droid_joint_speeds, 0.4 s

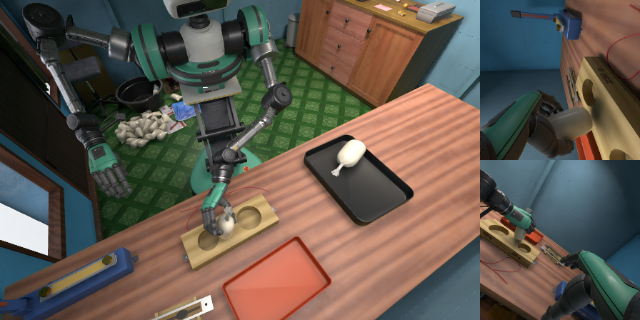R joints 16 122 -33 122 51 2 59, 482 -369 212, 32 13 -94, 91 24 34, 96, tips 15 -12 123, 21 106 124, 4 106 125, -13 107 122, -28 104 102. L joints 67 5 -71 67 7 -39 -3, 686 -103 126, 76 21 -61, -37 92 -15, 47, tips 15 -8 124, 21 -71 125, 5 -70 125, -12 -67 121, -28 -90 109. Torso joints 236. Base. Camera 947 -85 796, -59 12 -80, 28 96 -5

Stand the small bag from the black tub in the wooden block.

[0.00, -0.01, 0.00, 0.00, 0.00, -0.01, 0.00, 0.00, 0.000, 0.000, 0.000, 0.000, 0.000, 0.000, 0.000, 0.000, 0.000, 0.000, 0.000, 0.000, 0.000, 0.000, 0.000, 0.30, -0.36, -0.46, -0.53, 0.30, 0.24, -0.22, 0.67, 0.000, 0.000, 0.000, 0.000, 0.000, 0.000, 0.000, 0.000, 0.000, 0.000, 0.000, 0.000, 0.000, 0.000, 0.000, 0.001, 0.000, 0.000, 0.000]
